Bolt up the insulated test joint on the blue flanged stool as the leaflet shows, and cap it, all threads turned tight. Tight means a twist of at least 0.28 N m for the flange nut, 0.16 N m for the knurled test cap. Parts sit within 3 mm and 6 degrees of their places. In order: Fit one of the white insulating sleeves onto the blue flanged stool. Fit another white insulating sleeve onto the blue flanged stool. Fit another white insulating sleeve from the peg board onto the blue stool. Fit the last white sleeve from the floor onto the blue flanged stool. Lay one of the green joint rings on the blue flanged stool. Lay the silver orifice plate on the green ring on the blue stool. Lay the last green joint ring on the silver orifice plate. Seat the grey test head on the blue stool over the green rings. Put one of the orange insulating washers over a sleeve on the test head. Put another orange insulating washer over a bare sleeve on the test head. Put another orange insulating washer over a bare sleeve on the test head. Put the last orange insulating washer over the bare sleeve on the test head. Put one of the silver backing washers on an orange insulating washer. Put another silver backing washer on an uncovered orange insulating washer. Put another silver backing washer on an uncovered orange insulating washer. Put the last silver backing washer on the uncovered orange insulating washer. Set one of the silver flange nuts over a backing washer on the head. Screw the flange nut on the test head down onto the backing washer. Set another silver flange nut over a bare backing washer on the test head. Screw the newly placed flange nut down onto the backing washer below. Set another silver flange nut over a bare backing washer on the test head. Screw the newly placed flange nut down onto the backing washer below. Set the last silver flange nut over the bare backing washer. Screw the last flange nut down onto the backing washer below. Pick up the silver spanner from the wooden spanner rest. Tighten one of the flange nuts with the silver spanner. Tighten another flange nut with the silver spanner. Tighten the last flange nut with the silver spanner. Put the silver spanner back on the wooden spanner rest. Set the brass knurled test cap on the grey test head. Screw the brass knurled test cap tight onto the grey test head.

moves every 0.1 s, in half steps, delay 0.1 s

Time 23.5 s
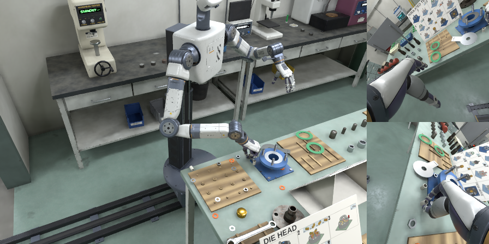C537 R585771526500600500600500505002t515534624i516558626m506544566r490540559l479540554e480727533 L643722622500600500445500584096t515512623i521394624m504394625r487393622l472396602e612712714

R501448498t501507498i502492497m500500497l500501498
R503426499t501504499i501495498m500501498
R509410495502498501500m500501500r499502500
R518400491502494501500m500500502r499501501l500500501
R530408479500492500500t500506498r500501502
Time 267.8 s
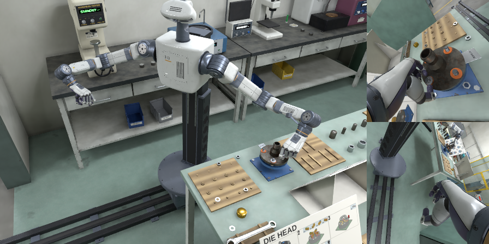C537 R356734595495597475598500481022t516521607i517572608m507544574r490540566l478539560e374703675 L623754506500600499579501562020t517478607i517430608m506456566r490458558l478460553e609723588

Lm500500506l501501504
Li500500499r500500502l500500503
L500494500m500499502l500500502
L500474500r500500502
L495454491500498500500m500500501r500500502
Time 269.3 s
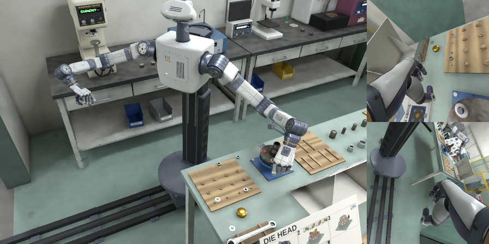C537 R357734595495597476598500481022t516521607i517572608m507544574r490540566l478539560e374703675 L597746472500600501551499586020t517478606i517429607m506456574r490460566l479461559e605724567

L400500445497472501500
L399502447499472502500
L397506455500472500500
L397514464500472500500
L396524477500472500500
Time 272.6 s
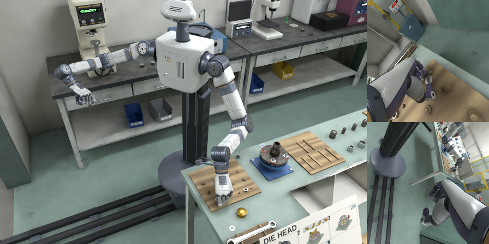C537 R356734595495597475598500481022t516521607i517572608m507544574r490540566l478539560e374703675 L535775458500600500494500600013t517473606i517433607m506456574r490460566l479461559e576741554

Lt500498500i500505500
Lt500497500i500504500
Lt500501500i500500501
Lt500499499i500502499r500500499
L500504500t500497498i500503498m500500497r500500497l500500498
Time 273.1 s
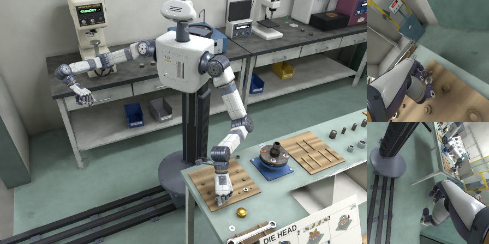C537 R356734595495597475598500481022t516521607i517572608m507544574r490540566l478539560e374703675 L535775458500600500494500600011t517472606i518437607m506456574r490460566l479461559e576741554

Lt500497499
Lt500496499i501504499m500500497r500500497l500500497
Li501506499m500500497r500500497
Lt500496498i501507498m500500497r500500497l501499498
Lm500500497r500500497l501499498
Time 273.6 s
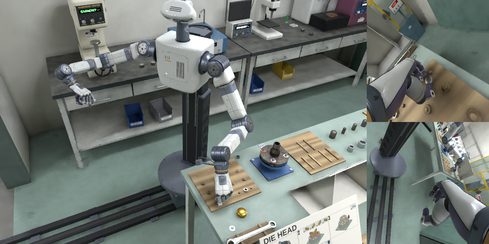C537 R356734595495597475598500481022t516521607i517572608m507544574r490540566l478539560e374703675 L535775459500600500494500600010t517471607i518437608m506456569r490460561l479461556e576741554

hold
L500494500t500495498m500500497r500499498l500500498
L500474500
L501444498t500496498m500500497r500499498l500499498
L499412497500498500500t500498498i501504498m500499498
L500392500500496500500t500499498m500499500r499498499
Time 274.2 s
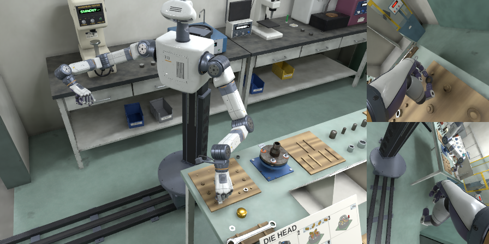C537 R357734595495597475598500481022t516521607i517572608m507544574r490540566l478539560e374703675 L535768459500600500494500600010t517471607i518437608m506456564r490459558l479459552e577739551

L500384500501492498500t500498498r500499501l500500501
L500384500501490498500
L502386501500490500500t500497499i501505498r500499500
L511398510500492500500t500496498i501506497m500500499l500500499
L527416522500492500500r499499498
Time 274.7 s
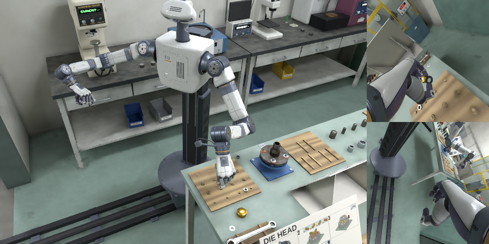C537 R356734595495597475598500480022t516521607i517572608m507544574r490540566l478539560e374703675 L535741459500600499487501599010t518471607i518437608m506455565r490457558l478459553e575733541

L547442540502490501500t500495497i501507496l500499498e532484502
L567468554502490501500i501507497m500500499
L582486566501490498500r500500499
L587496573500492500500
L590500576500492500500
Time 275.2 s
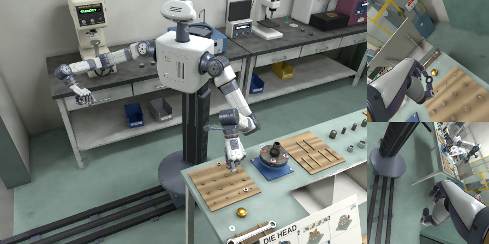C537 R357734595495597475598500480022t516521607i517572608m507544574r490540566l478539560e374703675 L550730471500600499479501598010t518471607i518437608m506455563r490457556l478458551e586733549

L591502575500492500500
L592500575503490499500
L592502575503490499500
L592500577501490498500
L592502577501490498500
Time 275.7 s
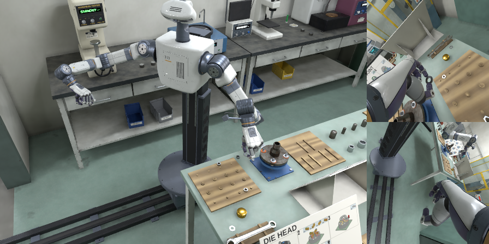C537 R356734595495597475598500480022t516521607i517572608m507544574r490540566l478539560e374703675 L572730489500600499472501596010t518471607i518437608m506455563r490457556l478458551e592737571

L591500575501490498500
L591502575502492501500
L591500575500492500500
L592502575500490500500e509492588
L591500575501490498500e518478593
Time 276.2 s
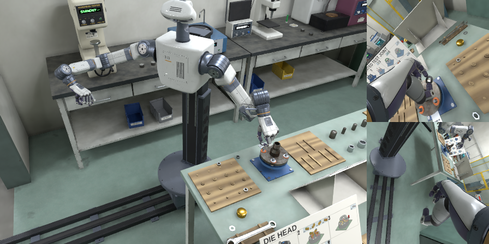C537 R356734595495597475598500480022t516521607i517572608m507544574r490540566l478539560e374703676 L595730507500600499465501594010t518471607i518437608m506455563r490457556l478458551e592739591

L592500577503490499500t499497498e509480587
L581512568500490500500i501506497e489494570
L569532555500490500500t499498498e471506561
L546558538500492500500t499497498e458516551
L525580521501492498500i501507497
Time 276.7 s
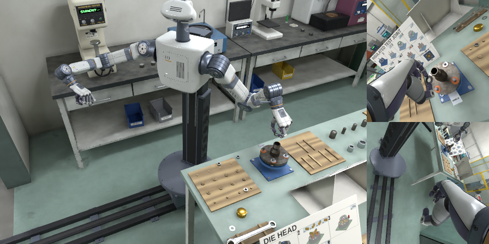C537 R357734595495597475598500480022t516521607i517572608m507544574r490540566l478539560e374703676 L613732522500600499458501591010t518471607i518437608m506455563r490457556l478458551e591737606

L507582508501492498500t499496498i501507496
L500564500t499497498
L499536497500496500500t499496497
L498518499t499498498i501505497
L500504500t500499499i501504498m500500501r500500501l501501501
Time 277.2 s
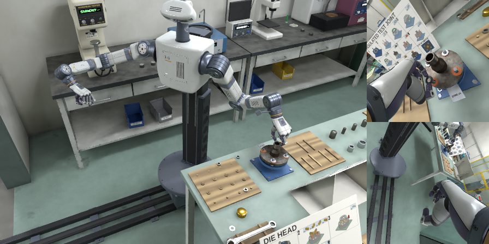C537 R356734595495597475598500481022t516521607i517572608m507544574r490540566l478539560e374703675 L616748525500600500453500588010t517471607i518437608m506455563r490457556l478458551e581742613

Lm500501502r500501502l501501502
Lm500501503r500501502
Lt499499499r500501502l501500502
hold
hold
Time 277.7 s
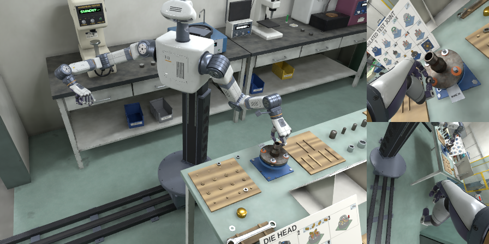C537 R356734595495597475598500481022t516521607i517572608m507544574r490540566l478539560e374703675 L616749525500600500453500588010t517471607i518437608m506456566r490458559l479459553e581742613

L500504500502500496500
L500506500503500495500
L498510499503500495500
L499510497503500495500
L501514498
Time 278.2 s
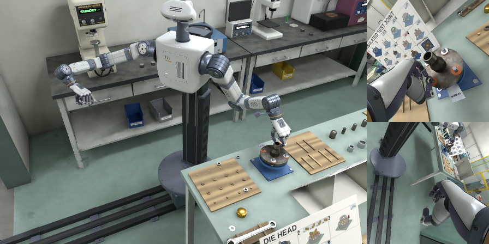C537 R356734595495597475598500481022t516521607i517572608m507544574r490540566l478539560e374703675 L616750525503600501453501588010t517471607i518437608m506456566r490458559l479459554e580742613

L500514500
L500518500
L500518500
L500512500
hold
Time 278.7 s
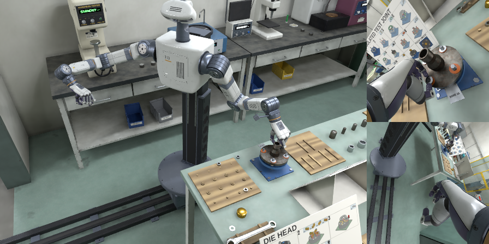C537 R356734595495597475598500481022t516521607i517572608m507544574r490540566l478539560e374703675 L617754525504600502453501588010t517471607i518437608m506456566r490458559l479459554e578743614

hold
Lt500499499i500503499m500500501
Li500501500m500500501
Lt500501500i500499500m500500499
Lt500504501i500497500m500500499
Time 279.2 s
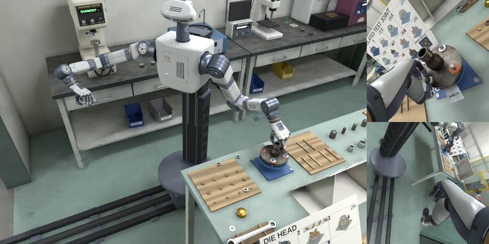C537 R356734595495597475598500481022t516521607i517572608m507544574r490540566l478539560e374703675 L617754525504600502453501588010t517471607i518437608m506456567r490458559l479459554e578743614

Lt499506500i499494499
Lt499506500i499493500m500500504r500501503l500501502
Lt500503499m500500506r500502503l500501504
Lm500500506r500502503l500501504
Lm500500504r500501503l501501503
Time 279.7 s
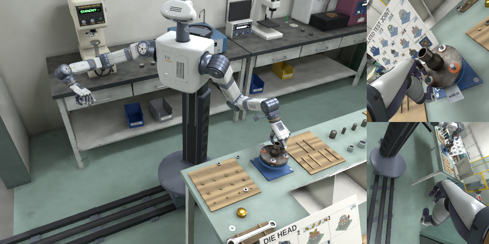C537 R356734595495597475598500481022t516521607i517572608m507544574r490540566l478539560e374703675 L617754525504600502453501588020t516478607i517429608m506456571r490460562l478460557e578743614

Ll500500502
L500494500r500500502l500500501
L500470500500502500500m500500501l500500501
L500440500500504500500r500499501
L501410498501512498500r500499501
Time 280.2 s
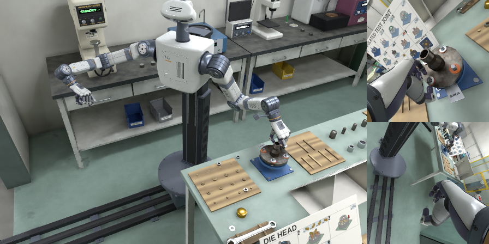C537 R356734595495597475598500481022t516521607i517572608m507544574r490540566l478539560e374703675 L617748525505600501454501589020t517478606i517429608m506456574r490460565l478461559e581741613

L497396496501522498500
L488402483502530496500
L474424466502532496500
L458454440502532496500
L443478420501532498500
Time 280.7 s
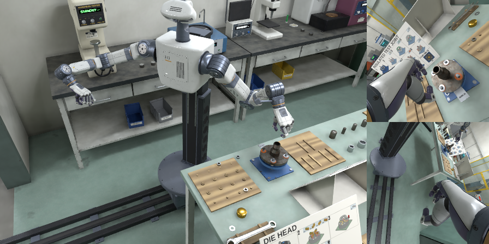C537 R357734595495597475598500481022t516521607i517572608m507544574r490540566l478539560e374703675 L612728519508600501475501597020t517478606i517429608m506456574r490460566l478461560e597734603

L434494406499532497500
L430500404499532497500
L429500404497532496500
L430500404497532496500
L431500403497532496500
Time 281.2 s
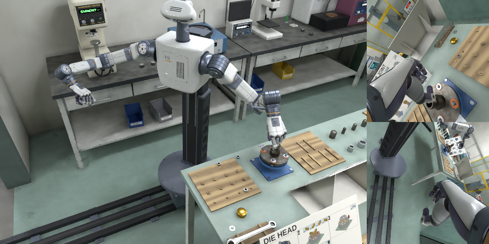C537 R357734595495597476598500481022t516521607i517572608m507544574r490540566l478539560e374703675 L595727496511599498502502600020t517478606i517429608m506456574r490460566l478461560e604729584

L430500402497532496500
L431500403497532496500
L431500403497532496500
L431500403497532496500
L430500402497532496500
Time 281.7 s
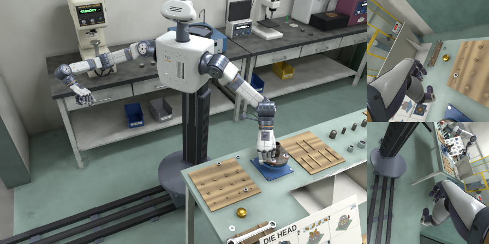C537 R357734595495597476598500481022t516521607i517572608m507544574r490540566l478539560e374703675 L578727472514599494529501596020t517478606i517429608m506456574r490460566l478461560e607720563

L430500402499534497500
L428500401496534498500
L430500402496532498500
L430500402496532498500
L434498406496530498500
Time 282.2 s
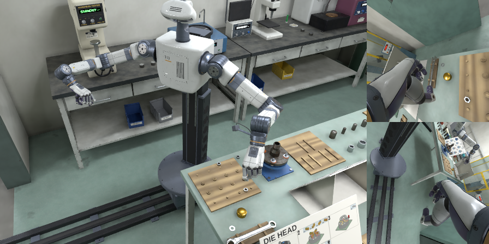C537 R357734595495597476598500481022t516521607i517572608m507544574r490540566l478539560e374703675 L561728448515598490554500584020t517478606i517429608m506456574r490460566l478461560e604705541

L439500411496528498500
L441508419496530498500
L442520423496532498500
L452544439496534498500
L465568457496532498500
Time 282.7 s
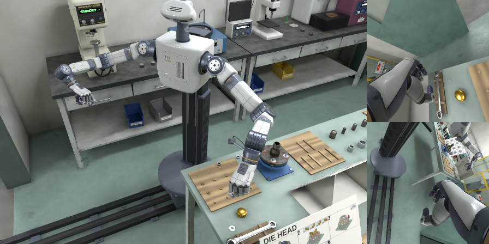C537 R356734595495597476598500481022t516521607i517572608m507544574r490540566l478539560e374703675 L547731429514598485574500567020t517478606i517429608m506456574r490460566l478461560e588705524

L482592478496532498500
L491608491496532498500
L498612499495532497500
L500606500496528498500
L500582500496522498500
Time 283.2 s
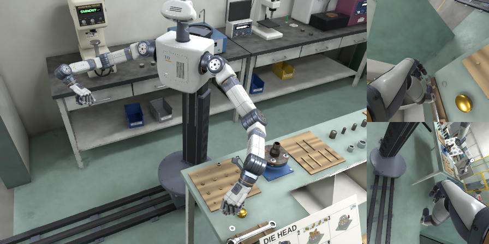C537 R357734595495597475598500481022t516521607i517572608m507544574r490540566l478539560e374703675 L545756426511597479589500546020t517478606i517429608m506456574r490460566l478461560e580712523

L500556500498514499500
L499528502498508499500
hold
hold
hold
hold
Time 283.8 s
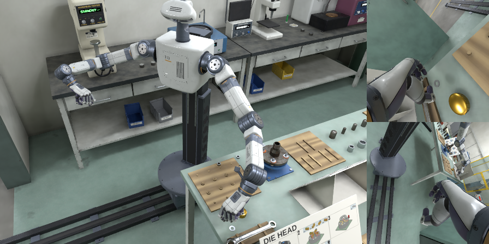C537 R356734595495597475598500481022t516521607i517572608m507544574r490540566l478539560e374703675 L545764426510597478592500539020t517478606i517429608m506456574r490460566l478461560e577714523

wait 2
L503516495
L504534491
L504554487
L506560483
L505554485
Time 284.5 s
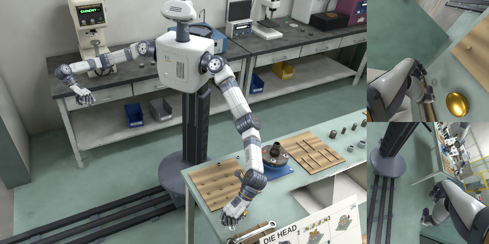C537 R357734595495597475598500481022t516521607i517572608m507544574r490540566l478539560e374703675 L546772423510597478592500539020t517478606i517429608m506456574r490460566l478461560e571714520

L505540489
L502522496
hold
L500504500500500500500
Lt501495500i501504501
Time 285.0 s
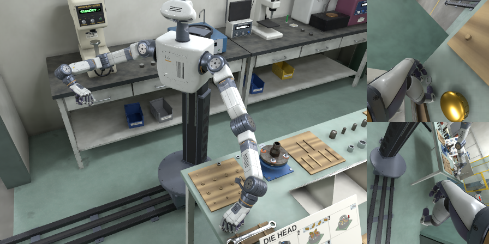C537 R356734595495597475598500481022t516521607i517572608m507544574r490540566l478539560e374703675 L547777422509597477592500539020t517478606i517429607m506456574r490460566l478461560e567714518

hold
Li500505500
Lt500498500i500505500
Lt500498500i500505500
Lt500498500i500504501
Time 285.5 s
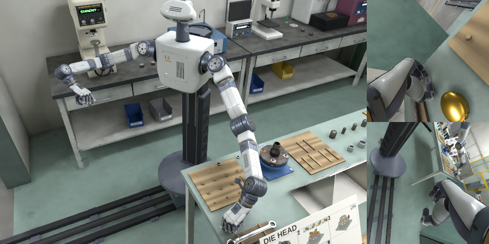C537 R356734595495597475598500481022t516521607i517572608m507544574r490540566l478539560e374703675 L546777422509597477592500539011t517472606i518436607m506456574r490460566l478461560e567714518

Lt500497500i500504501
Lt500500499i500501500
Lt500497498i500503498m500500498r500500499l501500498
Lt501495497i501505497m500500497r500500497
Lm500500497l501500497
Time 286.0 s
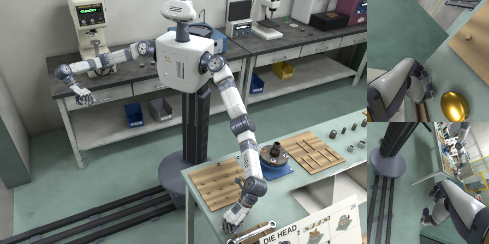C537 R356734595495597475598500481022t516521607i517572608m507544574r490540566l478539560e374703675 L546777422509597478592500539010t517471606i518436607m507456572r490460564l479461558e567714518

Lm500500497r500500497
Lt500496498m500500497r500500497l501500498
Lm500500497r500500497l500500498
Lm500500497r500500497l500500498
hold
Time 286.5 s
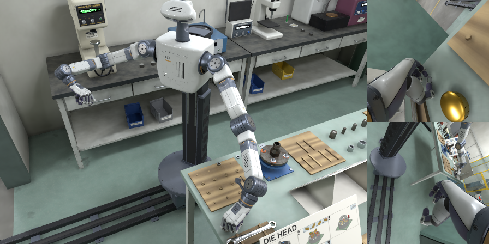C537 R356734595495597475598500481022t516521607i517572608m507544574r490540566l478539560e374703675 L546777422509597478592500539010t518471606i518436607m507456567r490460560l479460554e567714518

L501492503m500500497r500499497l500499498
L499472506
L500450522t500497498i501505498m500500497l500499498
L506434547t499499499i500503499m500499498r500499499
L511430574500498500500m500499500r499498500e608502565
L518432593i501504499
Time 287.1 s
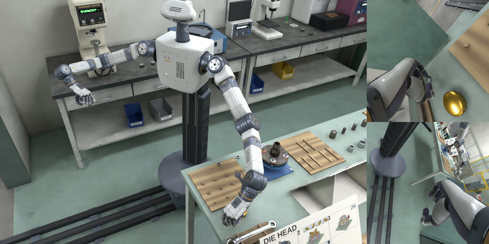C537 R356735595495597475598500481022t516521607i517572608m507544574r490540566l478539560e374703675 L547770426510597478592500539010t518471607i518436607m507456563r490459557l478459552e576716524

L520436603501498503500t500498498i501504498
L520438605501498503500i501505498r500500499l500499500
L520436605t500497498m500500499
L520438605502498501500t500496498i501506497r500499499l500499499e582454579
L524442607502498501500e561480585
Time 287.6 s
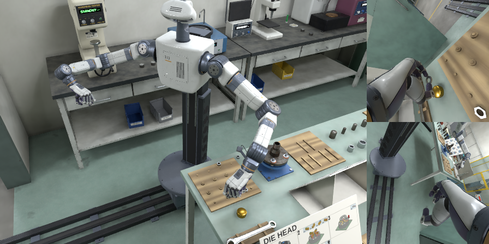C537 R357734595495597475598500480022t516521607i517572608m507544574r490540566l478539560e374703676 L552752453510597477591500541010t517471606i518436608m507455564r490458557l478458552e608706546

L531454606502496501500
L542468607
L553480607
L561492609503498499500
L563498608503496499500
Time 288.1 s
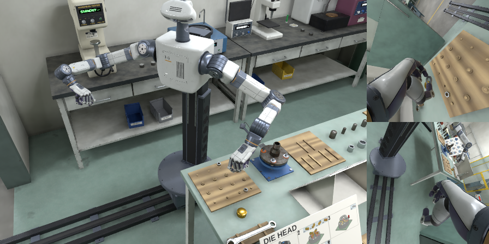C537 R356734595495597475598500480022t516521607i517572608m507544574r490540566l478539560e374703676 L561743479510597477590501543010t517471607i518436608m507455563r490457556l478458551e615713572

L566502607
L571504603500496500500
L578510593
L589516583
L596520568502498501500e467520582
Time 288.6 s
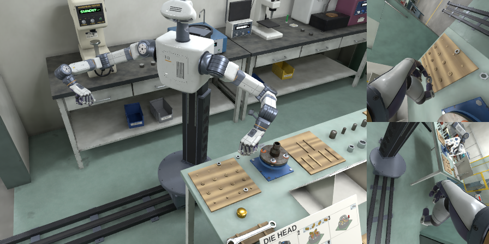C537 R356734595495597475598500480022t516521607i517572608m507544574r490540566l478539560e374703676 L578744504511597477589501545010t517471607i518436608m507455563r490457556l478458551e612717601

L597522558502496501500e466522561
L581522543
L560516531501498498500
L535510519
L514504507
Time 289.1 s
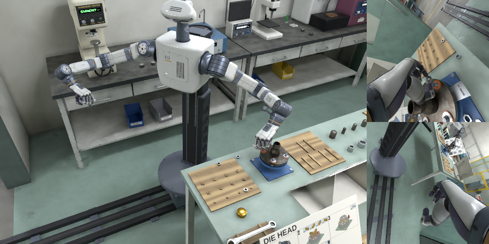C537 R357734595495597475598500480022t516521607i517572608m507544574r490540566l478539560e374703675 L597748515511597478588501547010t517471607i518436608m507455563r490457556l478458551e607720612

hold
hold
L500500500
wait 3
L500504500
L500506500
